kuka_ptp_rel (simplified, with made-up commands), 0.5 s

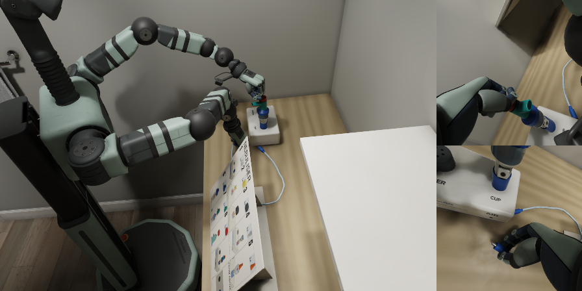R joints 92 6 70 68 66 1 31, 549 -15 844, -17 52 -84, 53 -67 -52, 9, tips 12 27 104, 20 48 105, 5 50 105, -8 36 47. L joints 119 -4 10 64 -29 -12 -29, 661 -19 1015, 16 -22 -96, -59 76 -28, 0, tips 29 -55 86, 17 -35 53, 5 -34 54, -8 -32 50. Torso joints 745. Base. Camera 220 -884 1755, 20 68 -70, 91 -39 -12

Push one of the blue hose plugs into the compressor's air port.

R: PTP_REL {A1 -6.53, A2 4.78, A3 10.59, A4 3.48, A5 0.63, A6 3.64, A7 22.43}
R: GRIP(0.0)
L: PTP_REL {A1 -0.08, A2 -0.02, A3 0.00, A4 -0.02, A5 0.01, A6 0.05, A7 -0.03}
